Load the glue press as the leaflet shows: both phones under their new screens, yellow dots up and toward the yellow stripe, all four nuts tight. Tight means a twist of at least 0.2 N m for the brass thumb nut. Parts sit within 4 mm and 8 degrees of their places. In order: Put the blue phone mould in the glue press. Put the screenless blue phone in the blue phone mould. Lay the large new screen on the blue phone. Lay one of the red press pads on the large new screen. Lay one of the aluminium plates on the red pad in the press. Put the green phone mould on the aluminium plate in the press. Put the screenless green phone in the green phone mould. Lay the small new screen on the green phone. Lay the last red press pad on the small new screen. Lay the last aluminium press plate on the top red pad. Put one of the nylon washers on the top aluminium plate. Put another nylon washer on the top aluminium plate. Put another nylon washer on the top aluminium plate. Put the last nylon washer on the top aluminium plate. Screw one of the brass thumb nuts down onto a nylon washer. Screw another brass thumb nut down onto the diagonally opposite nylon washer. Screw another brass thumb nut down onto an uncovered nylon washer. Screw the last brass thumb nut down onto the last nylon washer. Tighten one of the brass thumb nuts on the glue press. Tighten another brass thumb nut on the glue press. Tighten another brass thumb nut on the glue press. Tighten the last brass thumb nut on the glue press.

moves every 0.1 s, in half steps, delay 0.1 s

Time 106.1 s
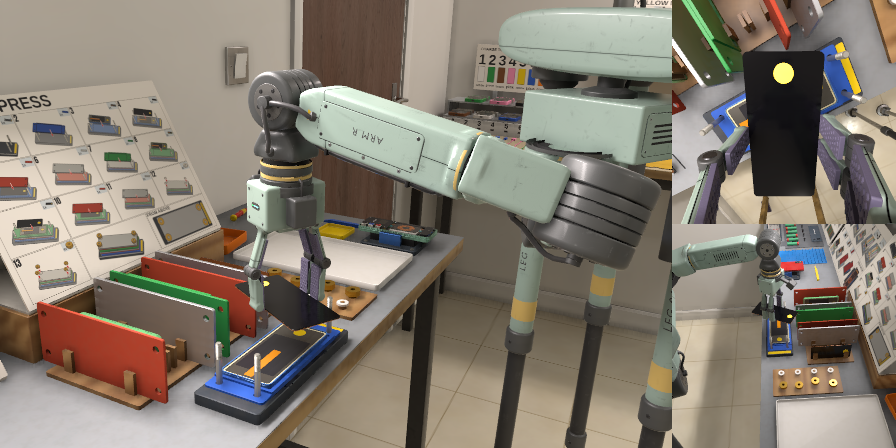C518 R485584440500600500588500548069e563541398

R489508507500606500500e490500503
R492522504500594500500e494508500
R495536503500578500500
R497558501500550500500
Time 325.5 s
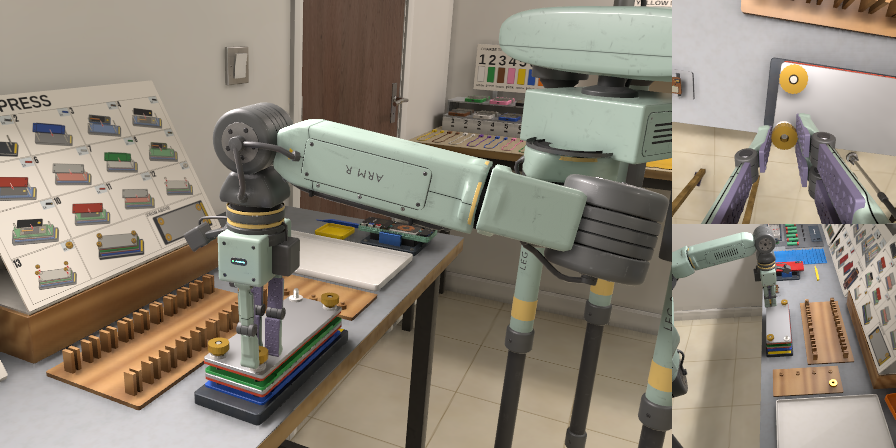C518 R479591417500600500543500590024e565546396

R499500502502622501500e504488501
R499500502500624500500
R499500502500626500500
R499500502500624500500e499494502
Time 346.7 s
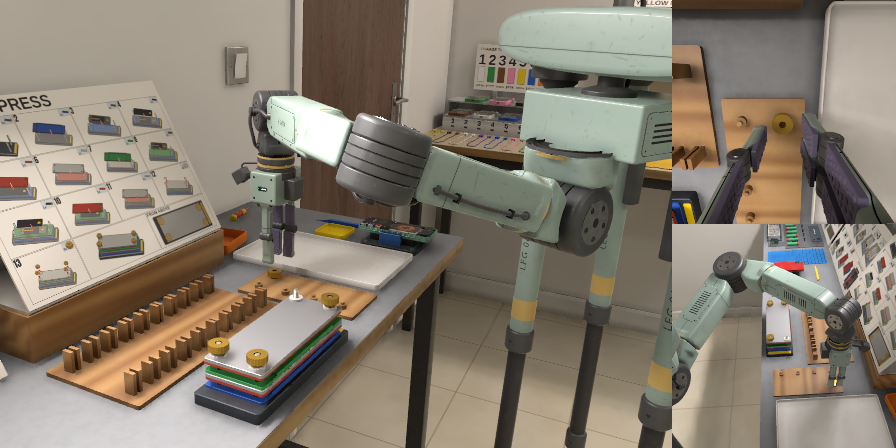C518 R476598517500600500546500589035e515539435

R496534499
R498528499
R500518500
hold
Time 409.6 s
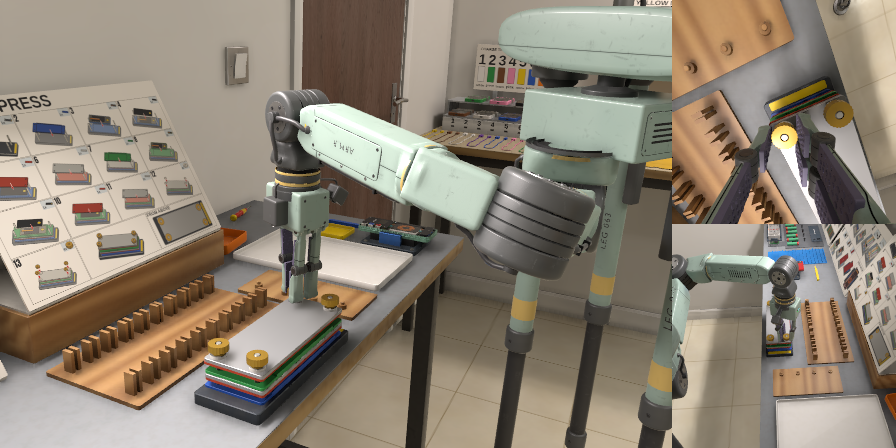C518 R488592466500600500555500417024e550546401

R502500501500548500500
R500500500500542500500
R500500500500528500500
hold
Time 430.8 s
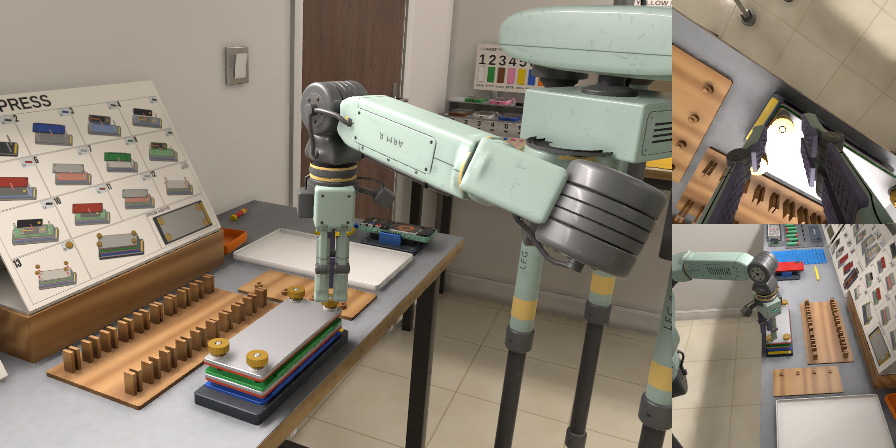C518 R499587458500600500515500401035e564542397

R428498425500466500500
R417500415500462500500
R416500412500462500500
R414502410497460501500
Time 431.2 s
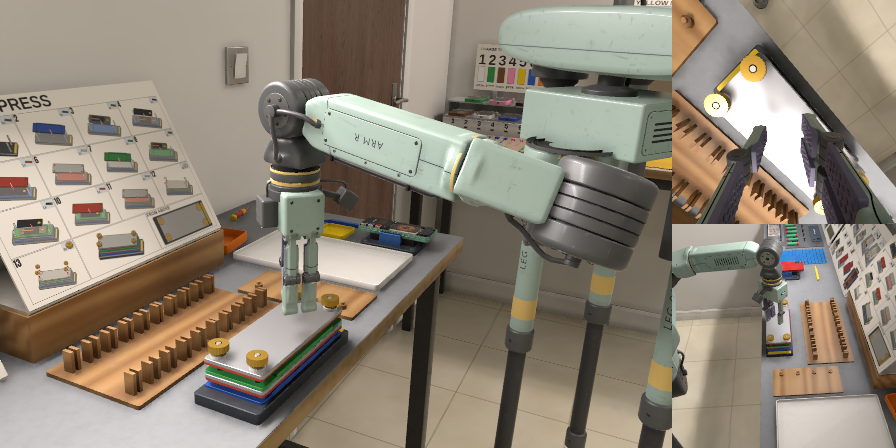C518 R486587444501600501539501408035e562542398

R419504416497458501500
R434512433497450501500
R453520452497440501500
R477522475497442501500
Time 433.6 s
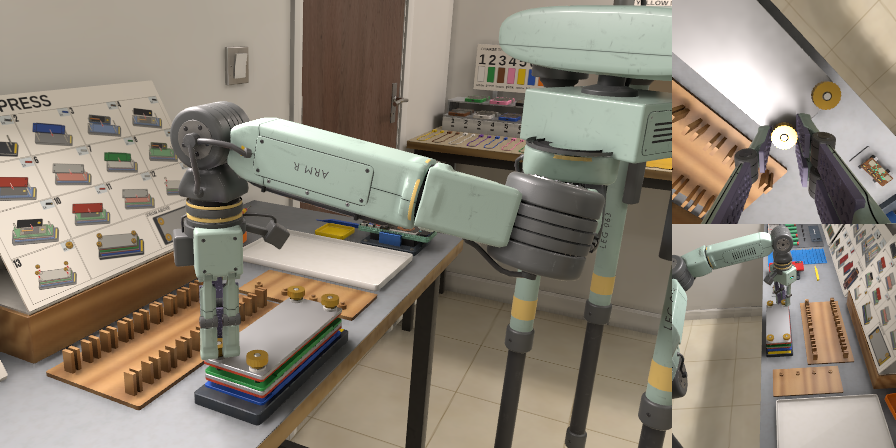C518 R467592424500600500526500403024e552546400

R497500501500506500500
hold
hold
R499500502500500500515
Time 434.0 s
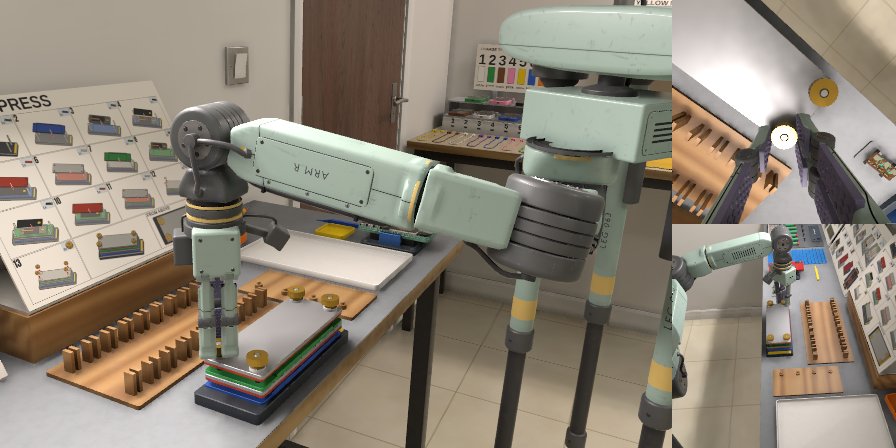C518 R466592424500600500521500402024e552547400

R499500502500500500511
hold
hold
R500498500499492502500
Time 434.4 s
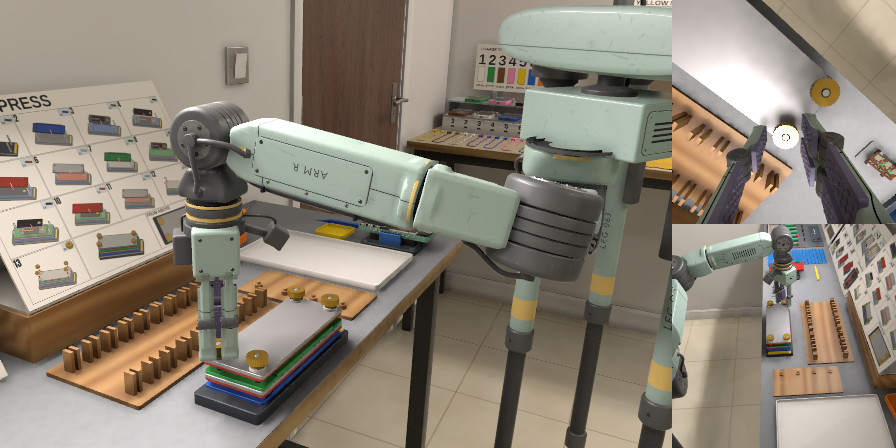C518 R466592424500600500521500402035e552546400

R500484500500452500500
R501472498500414500500
R511476493500430500500
R526486486500464500500
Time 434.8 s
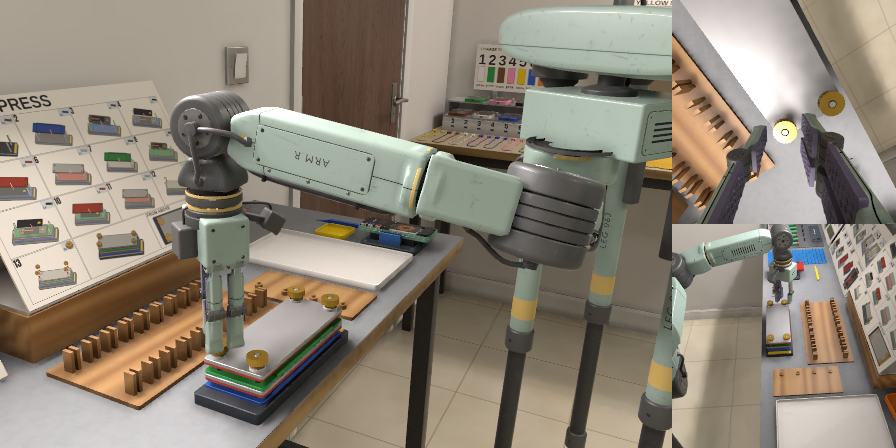C518 R467588424500600500557500418035e552544401

R546498476500482500500
R556504471500478500500
R548514476502462501500
R530522485502450501500
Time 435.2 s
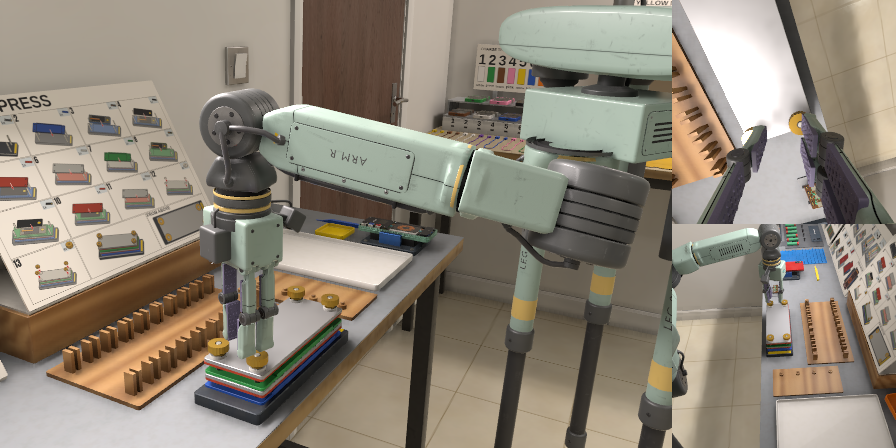C518 R476588419499600500571500429035e561542398

R511522493501454498500
R503516497501464498500
R500508500500478500500
R500502500
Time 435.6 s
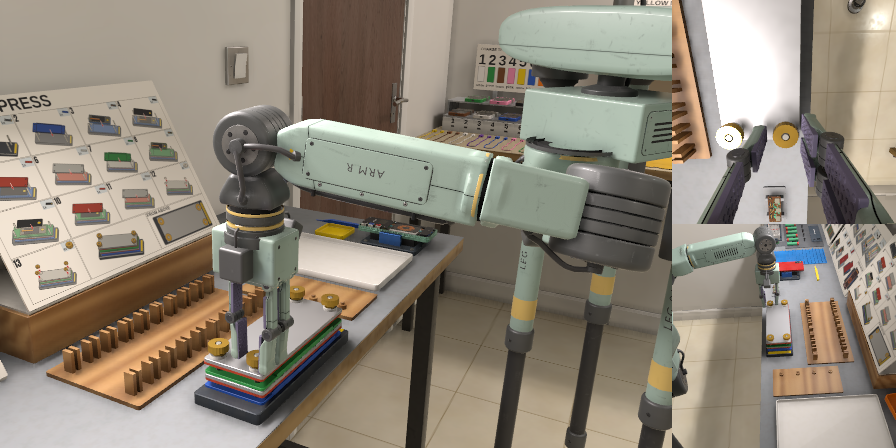C518 R479592417500600500588500452035e566542396

hold
hold
R500500500500518500478
R500500500500536500500
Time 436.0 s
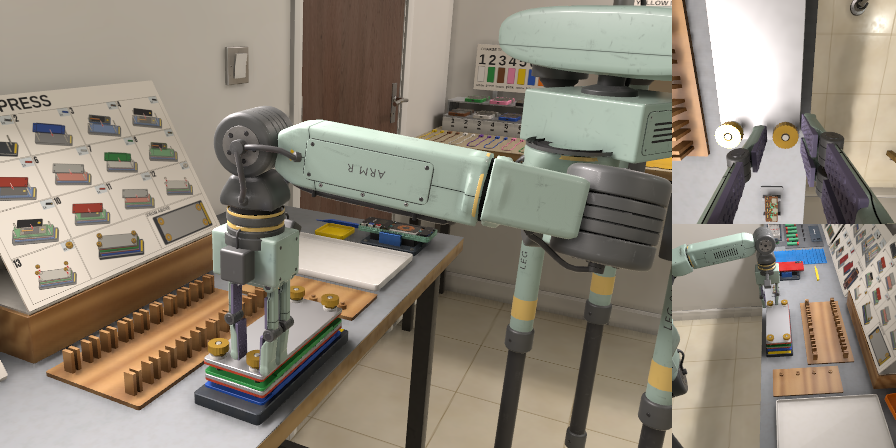C518 R479592417499600500589500455035e566542396

R500500500501544498500
R500500500501546498500
R499500502500544500500
R497500501499544502500
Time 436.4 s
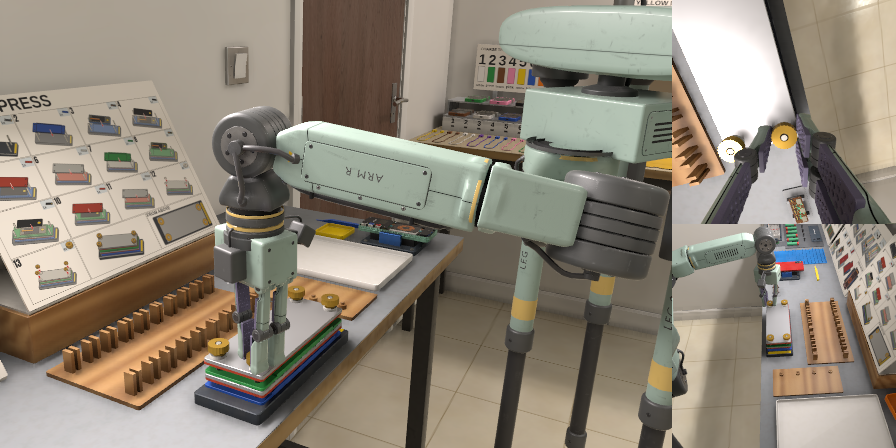C518 R479592417501600500570500429025e565544396

R498500499499540502500
R496500499500536500500
R498500499500534500500
R500500500500534500500
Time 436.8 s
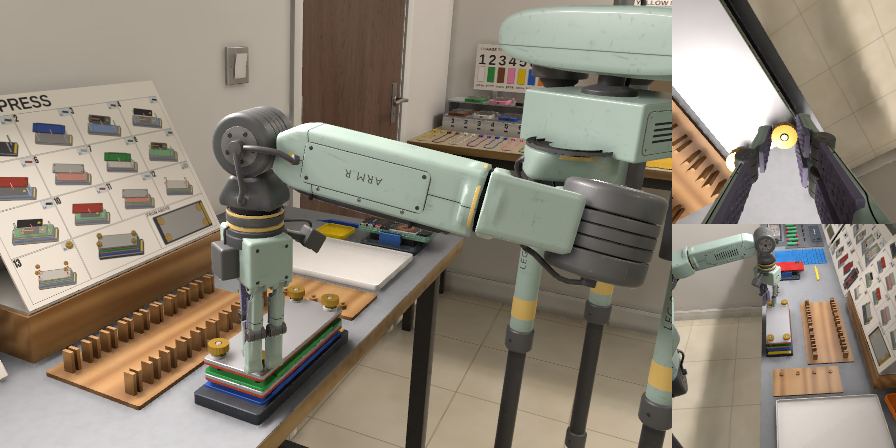C518 R479592417501600500549500413024e565546396

R500500500499532502500
R499500502500528500500
R497500501500524500500
R497500501500518500500
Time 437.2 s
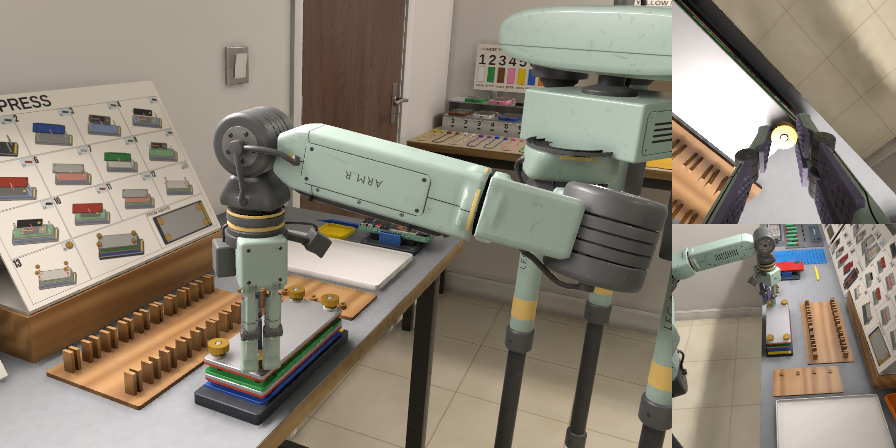C518 R479592417500600500530500405024e565547396

R498500499499512502500
hold
hold
R497500501500502500515
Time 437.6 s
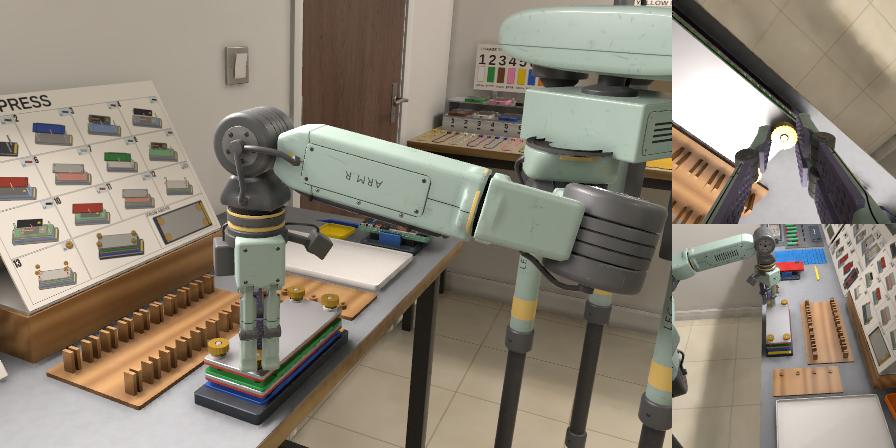C518 R479592417500600500524500403024e565547395

R497500501500502500511
hold
R499500497
R501498498500492500500
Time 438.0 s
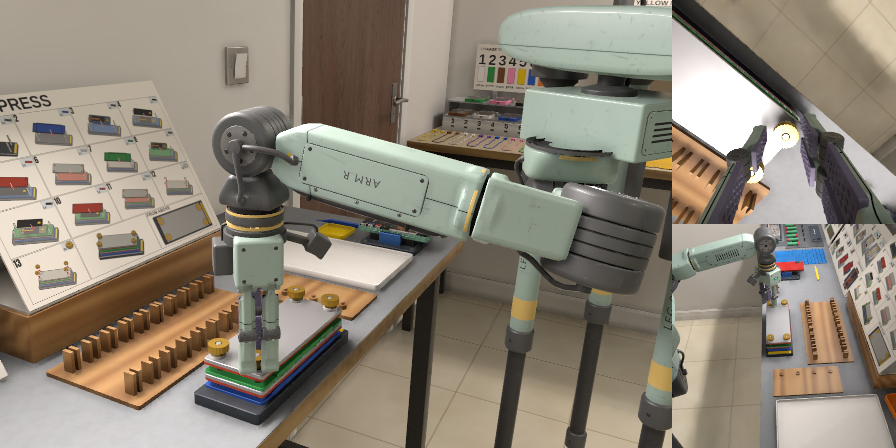C518 R479592418500600500523500403035e565547396

R500484500500450500500
R500470500500410500515e506462508
R504462501500410500500
R511462504500430500500
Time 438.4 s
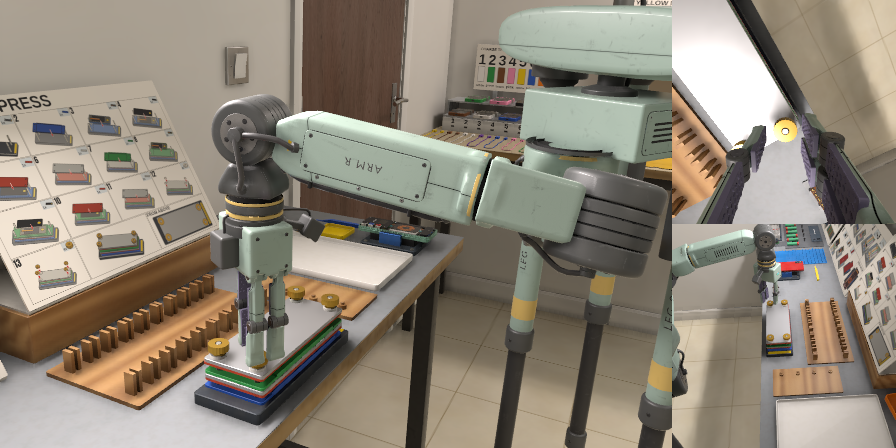C518 R479589418500600500554500416036e565544396

R527456509500424500500
R541446516500406500500
R551442519500396500500
R552444520500396500500e549450512
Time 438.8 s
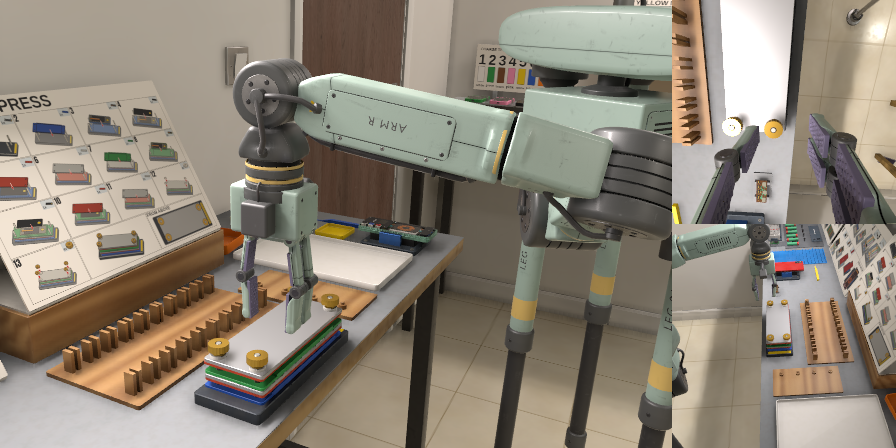C518 R484579419500600500592500460050e570535398

R545456515500414500500e539476505
R532468511503438499500
R517486506503466499500
hold
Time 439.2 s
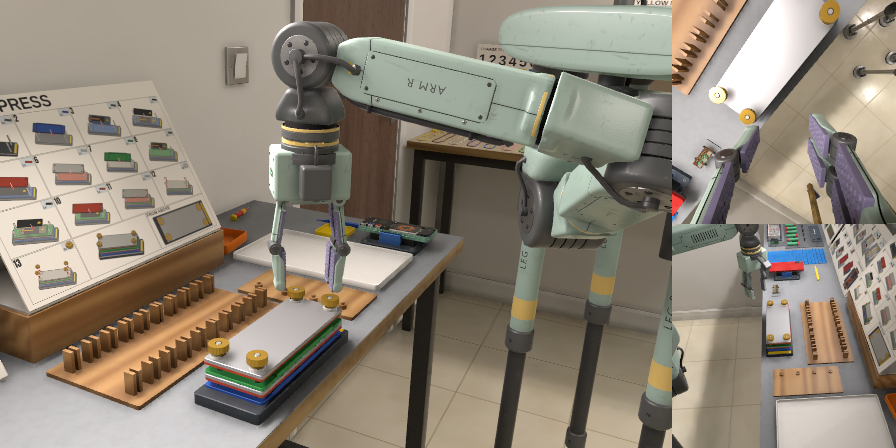C518 R493569423500600500597500524050e579528400

R499500502
hold
R500500500
hold
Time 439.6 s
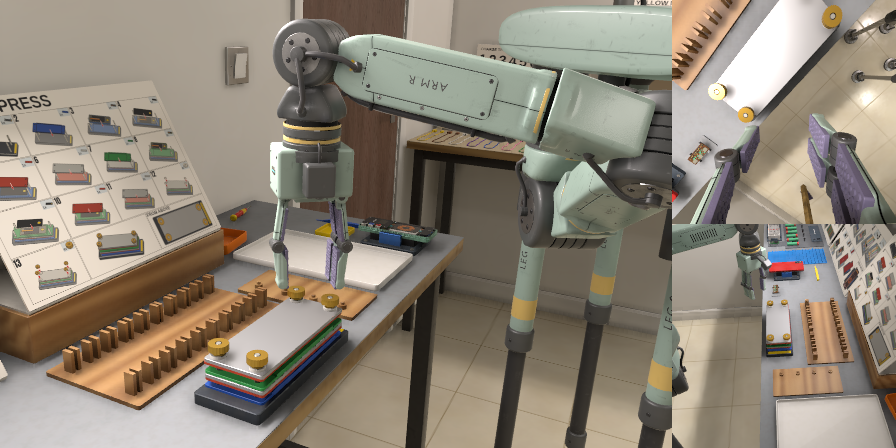C518 R494569423500600500597500526050e579527400

hold
hold
hold
hold
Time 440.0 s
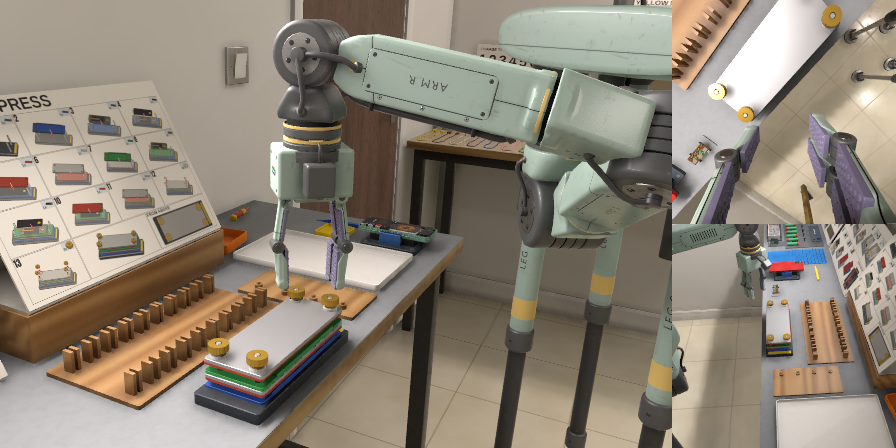C518 R494569423500600500597500526050e579527400

hold
hold
hold
hold
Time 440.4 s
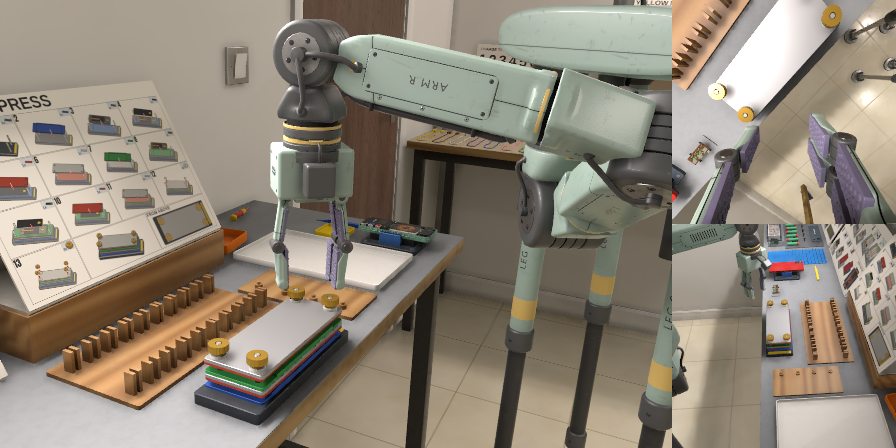C518 R494569423500600500597500526050e579527400

done
